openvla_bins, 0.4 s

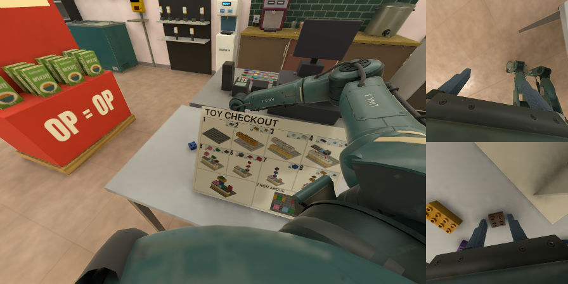R 95 7 684, 0 71 70, -78 44 -44, 45. L -462 231 131, 0 71 70, 88 -33 34, 110. Base. Head -29 45. Camera 504, 0 -71 -70

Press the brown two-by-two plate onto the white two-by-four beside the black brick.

128 130 129 128 127 127 10 128 128 128 128 128 128 255 128 128 128 128 128
